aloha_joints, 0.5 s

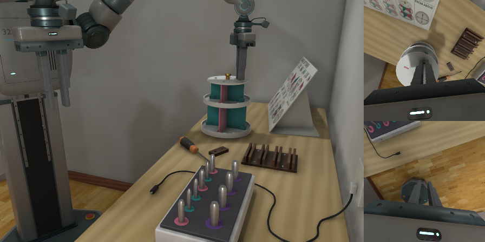R joints 100 24 -84 104 -79 98 -102, 552 -56 272, 0 0 -100, 6 -100 0, 22. L joints 150 32 145 92 -6 46 -157, 471 660 234, 0 0 -100, 90 -43 0, 7. Torso joints 672. Base. Camera 1252 -256 456, -74 59 -32, 63 78 -1
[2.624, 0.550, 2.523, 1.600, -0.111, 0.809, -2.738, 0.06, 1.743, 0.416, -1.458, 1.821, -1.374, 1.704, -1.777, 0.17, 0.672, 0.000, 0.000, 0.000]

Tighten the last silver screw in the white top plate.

[2.621, 0.550, 2.522, 1.599, -0.107, 0.810, -2.733, 0.17, 1.744, 0.415, -1.458, 1.822, -1.373, 1.705, -1.776, 0.17, 0.672, 0.000, 0.000, -0.001]
